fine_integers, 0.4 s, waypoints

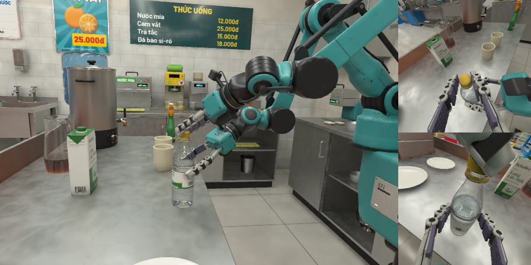R 705 -105 990, 79 32 -53, 37 -93 0, 62. L 706 -95 1110, 56 -61 -57, -74 -68 0, 30. Camera 768 596 1246, -14 -97 -21, -99 13 4
70499,-10527,99006,-25491,-4957,-14161,6195,70589,-9496,110952,22829,-10048,11977,2981

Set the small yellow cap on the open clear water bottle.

70536,-10550,99008,-25552,-4881,-14186,5399,70632,-9510,110858,22882,-9999,11958,4796
